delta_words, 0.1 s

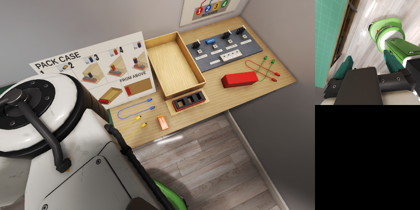R -246 337 -274, 0 100 0, 87 0 -49, 94. Base. Head 29 71. Camera 612, 0 95 32, 100 0 0

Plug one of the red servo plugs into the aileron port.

R right 0 B535466545
